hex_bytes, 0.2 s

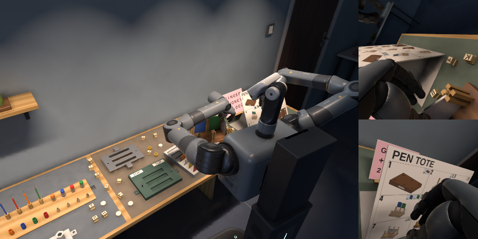R 507 770 1264, 1 100 -1, 11 1 99, 15, tips 17 31 124, 25 63 125, 6 62 125, -13 41 66. L 307 881 1271, -7 95 30, -96 2 -28, 25, tips 17 -25 123, 25 -67 125, 6 -66 124, -13 -42 62. Base. Camera 1012, 1 57 82, 100 -2 0

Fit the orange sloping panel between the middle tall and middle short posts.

800800800800800800D7880080080080080080080080080080080080086B9417378498038E0BEB8007E9801800800800800800800801806819800800800
